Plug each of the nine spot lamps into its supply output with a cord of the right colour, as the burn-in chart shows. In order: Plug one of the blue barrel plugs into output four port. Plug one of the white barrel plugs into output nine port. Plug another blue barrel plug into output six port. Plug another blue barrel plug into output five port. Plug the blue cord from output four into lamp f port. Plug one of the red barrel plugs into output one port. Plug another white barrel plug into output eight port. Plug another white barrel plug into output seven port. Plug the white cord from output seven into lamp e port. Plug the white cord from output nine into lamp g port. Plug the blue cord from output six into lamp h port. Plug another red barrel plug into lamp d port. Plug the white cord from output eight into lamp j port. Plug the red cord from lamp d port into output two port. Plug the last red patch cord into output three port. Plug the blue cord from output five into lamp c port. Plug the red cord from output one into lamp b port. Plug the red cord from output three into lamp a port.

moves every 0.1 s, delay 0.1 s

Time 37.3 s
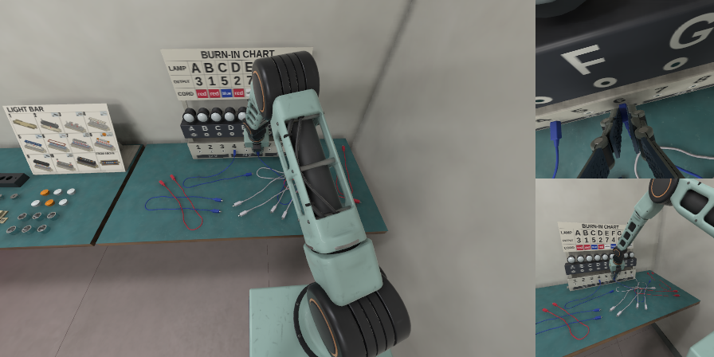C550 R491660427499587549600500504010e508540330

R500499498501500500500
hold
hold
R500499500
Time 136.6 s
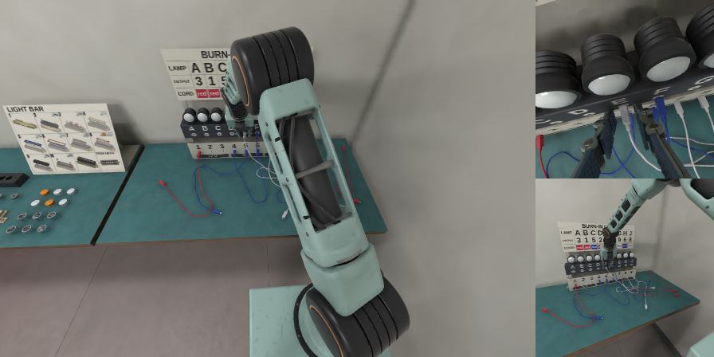C550 R477634427498587550600500504030e503530320

R500490492
R501483485
R506478480
R514479479
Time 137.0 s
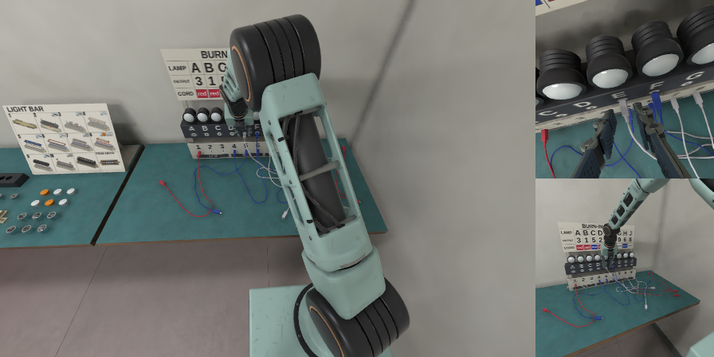C550 R478628421498586550600500504030e505524314

R525488482
R530498490
R526502503
R516502512
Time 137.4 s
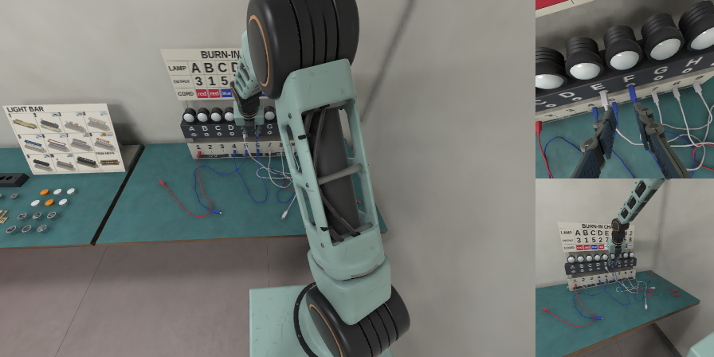C550 R489625417498586550600500504030e511519310

R507502515
R501501513
R499500506
hold
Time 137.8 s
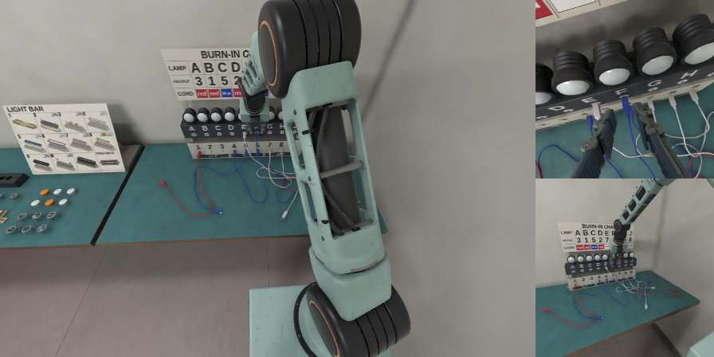C550 R491626421498587550600500504030e512521313

hold
hold
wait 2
R500500501
hold
